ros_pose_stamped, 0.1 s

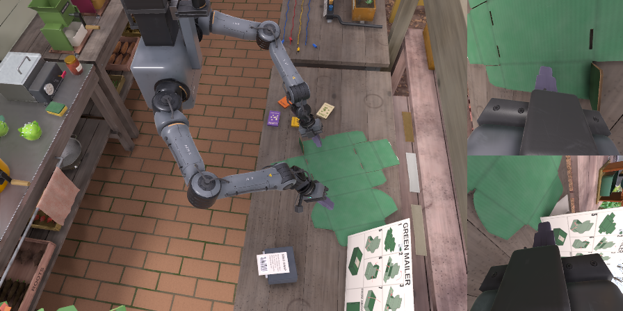R 640 -436 137, 71 -18 -68, 66 -17 73, 0. L 617 -90 51, 45 -24 -86, -89 0 -46, 0. Base. Camera 438 -1006 1408, -13 52 -85, 99 10 -9
right_pose: {position: {x: 0.6404, y: -0.4355, z: 0.1371}, orientation: {x: 0.724, y: 0.564, z: 0.243, w: 0.314}}
right_gripper: {position: 0.0000}
left_pose: {position: {x: 0.6174, y: -0.0901, z: 0.0514}, orientation: {x: -0.661, y: 0.702, z: -0.250, w: 0.083}}
left_gripper: {position: 0.0000}
base: {forward: 0.0000, left: 0.0000, turn_left: 0.000}

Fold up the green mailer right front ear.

right_pose: {position: {x: 0.6604, y: -0.4445, z: 0.1172}, orientation: {x: 0.724, y: 0.564, z: 0.243, w: 0.314}}
left_pose: {position: {x: 0.6170, y: -0.0905, z: 0.0340}, orientation: {x: -0.662, y: 0.702, z: -0.250, w: 0.084}}
left_gripper: {position: 0.0003}
